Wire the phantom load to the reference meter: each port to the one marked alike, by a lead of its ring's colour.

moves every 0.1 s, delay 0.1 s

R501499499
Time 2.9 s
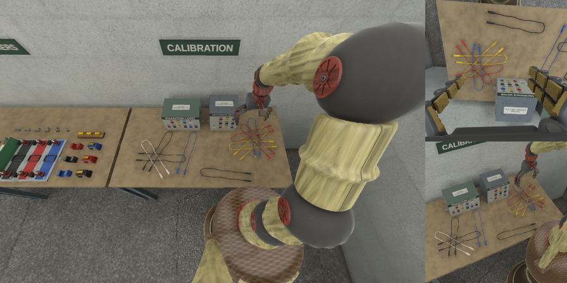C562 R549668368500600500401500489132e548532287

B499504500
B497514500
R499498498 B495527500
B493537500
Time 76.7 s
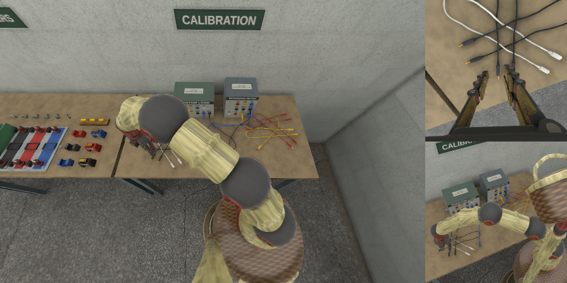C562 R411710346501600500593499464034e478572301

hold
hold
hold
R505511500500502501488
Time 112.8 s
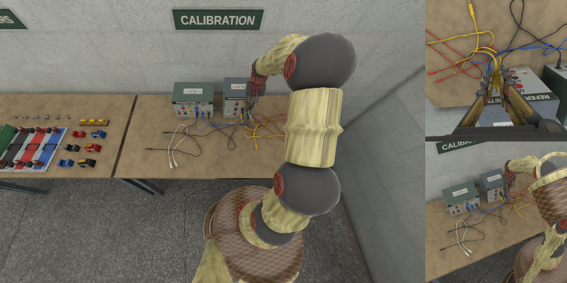C562 R552682402501600507400501504010e550549315

R499519501
R501507499
R501501498
hold
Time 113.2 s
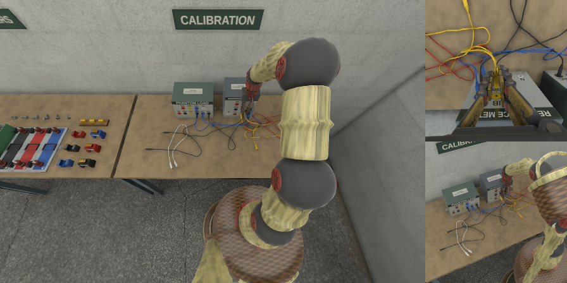C562 R549692403500600508400500499010e548553318

hold
hold
hold
R501499499
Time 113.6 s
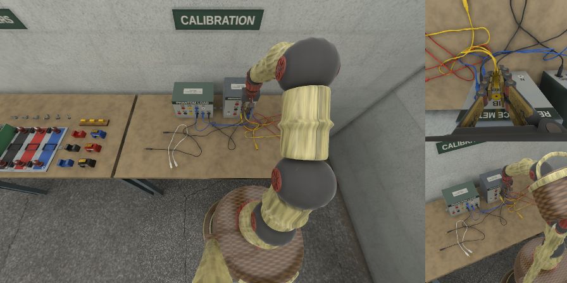C562 R549692403500600508400500499010e549553319

R502499499
hold
hold
hold
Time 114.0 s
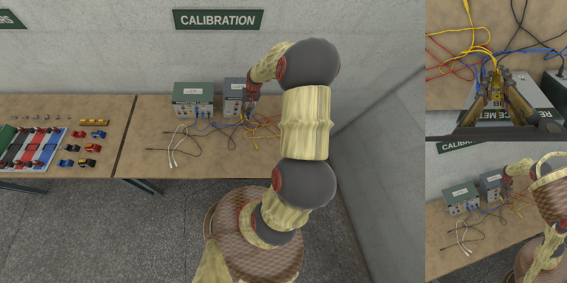C562 R549692403500600508400500499010e549553319

R500498503
R500498507
R500498508
R501499507
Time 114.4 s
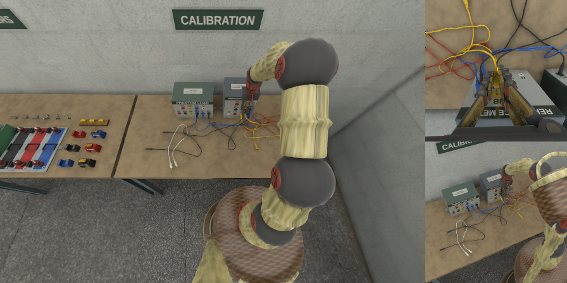C562 R549692405500600508400500499010e549554320

R501497507
R501497505
R501497503
hold
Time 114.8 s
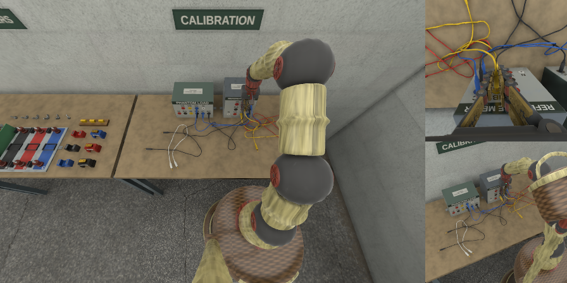C562 R549692408500600507400500498010e549555322

hold
R501497503502500500500
R501497507
R501496509502500500500
R501495509503500500500
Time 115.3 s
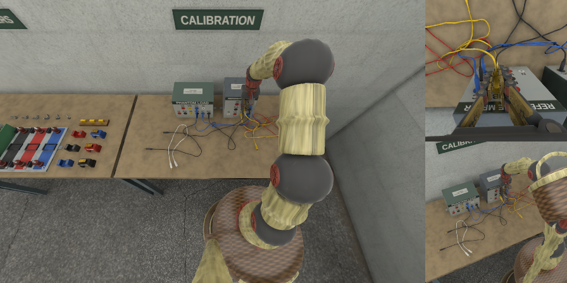C562 R549692409500600508400500498010e549556323

R501494510
R501494511
hold
hold
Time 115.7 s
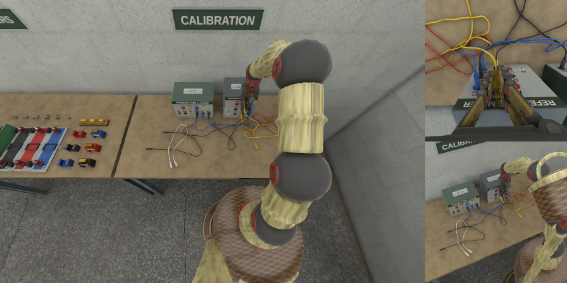C562 R549692412500600508400500498010e549557325

R501496504501501500500
R501498499500501500511
R501498498500500500500
hold
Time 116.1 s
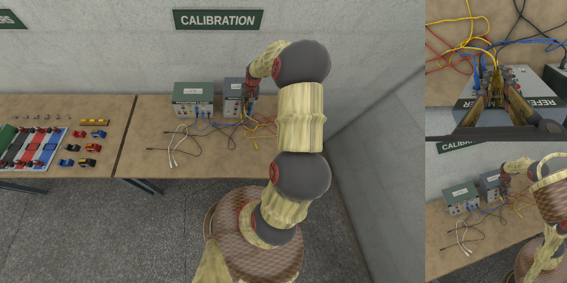C562 R549692411500600507400500499010e549557325

hold
hold
hold
hold
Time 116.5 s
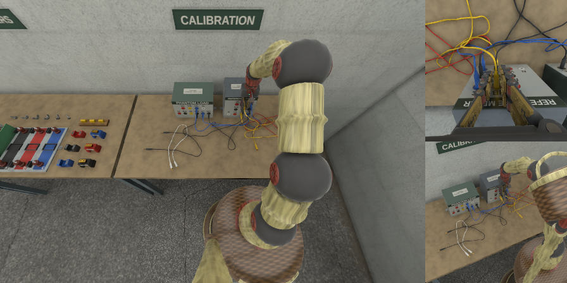C562 R549691411500600508400500498020e549556323

hold
R501497498
R501489496
R503479493500501500500
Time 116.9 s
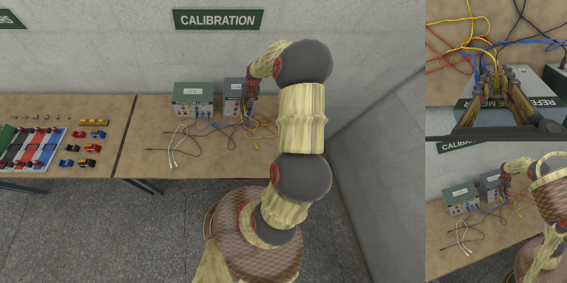C562 R550690410500600508400500498021e549555322

R513470486500505500500
R526468479499511501513
R542481477499518501500
R553498479498523500500
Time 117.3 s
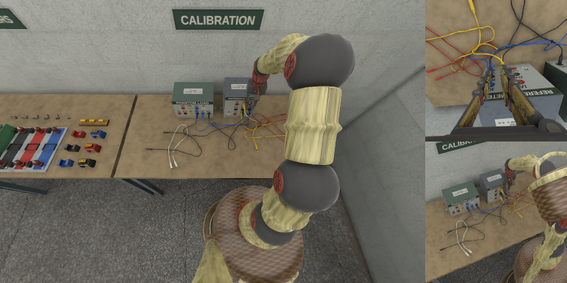C562 R560679403500600507401499514021e553548314

R558510482498527500500
R557513484498529500500
R556515484498530500500
R555516484499531500500
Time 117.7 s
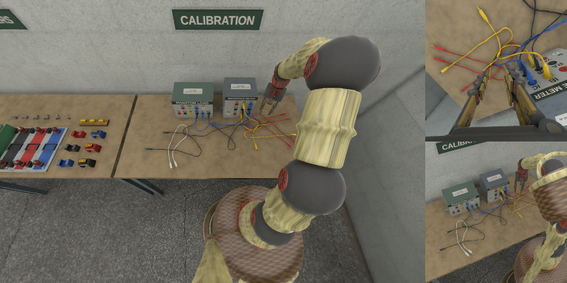C562 R583685396502600504415499553034e563550313

R554517485499532500500
R553519486499532501500
R553520487499531501500
R553522487499530500500
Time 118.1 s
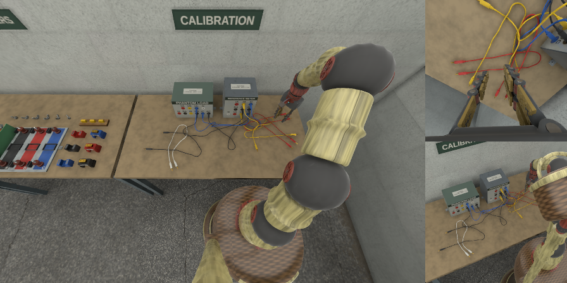C562 R603692391501600502443499582035e572554316

R552524487499529500500
R550525488499527500500
R544526490500522500500
R536524492500516500500
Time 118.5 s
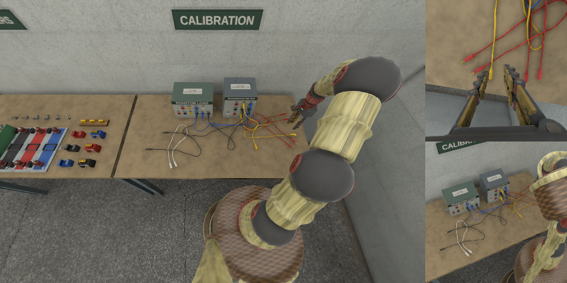C562 R625703387499600499481500598034e585562319

R523519494500509499500
R511513497501504499500
R502506498
hold
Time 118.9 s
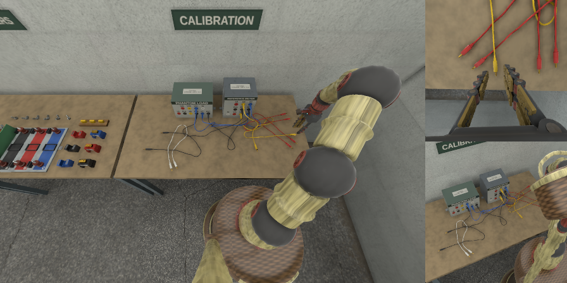C562 R634711385499600500494500600034e593570321

hold
hold
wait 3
R498497499
hold
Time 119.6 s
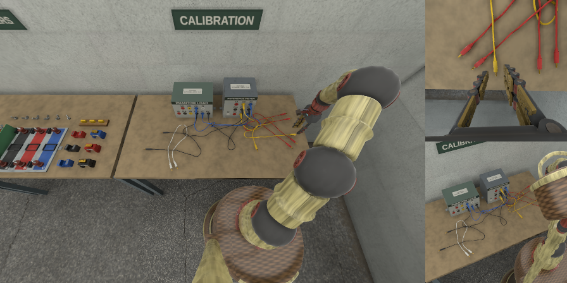C562 R634711385499600500493500600034e593570321

hold
hold
R493512497500499500487
R487525496
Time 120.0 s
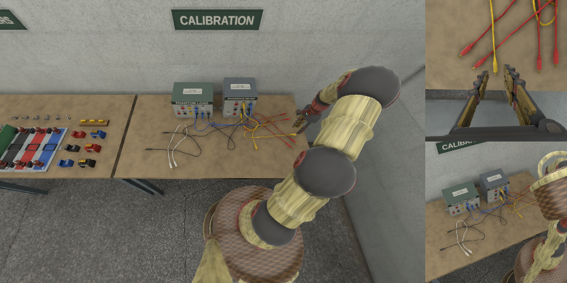C562 R634711385499600500493500600035e592570321

R488530496500499499500
R494525498500499499500
R497518498
R499512498
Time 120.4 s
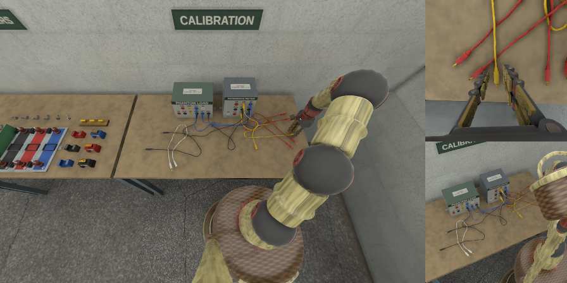C562 R630723384500600500492500600028e593575324

R500504499
hold
hold
R499501499500500500490
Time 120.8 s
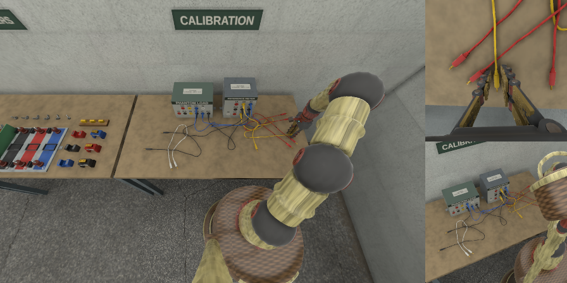C562 R630726384500600500491500600021e594577326

R499501499500500500490
R499501499500500500490
hold
R499500498500500500492
